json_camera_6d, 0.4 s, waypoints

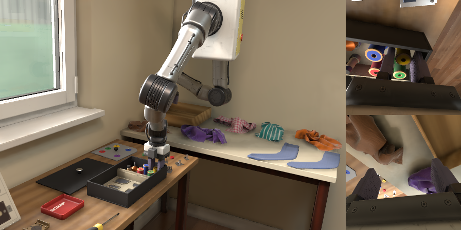R -29 -72 1953, -6 96 26, 79 -11 60, 94. L -70 218 1430, -5 96 26, 90 16 -41, 31. Base. Camera 638, 6 -96 -26
{"right": {"position": [-0.029, -0.072, 1.953], "rotation": [-0.609, -0.242, 0.755, 0.791, -0.107, 0.603], "gripper": 0.094}, "left": {"position": [-0.070, 0.218, 1.430], "rotation": [0.441, -0.213, 0.872, 0.896, 0.163, -0.413], "gripper": 0.031}, "base": [0.000, 0.000, 0.000]}

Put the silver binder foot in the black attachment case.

{"right": {"position": [-0.030, -0.071, 1.953], "rotation": [-0.609, -0.242, 0.755, 0.790, -0.107, 0.603], "gripper": 0.094}, "left": {"position": [-0.066, 0.185, 1.423], "rotation": [0.441, -0.213, 0.872, 0.896, 0.164, -0.413], "gripper": 0.031}, "base": [0.000, 0.000, 0.000]}
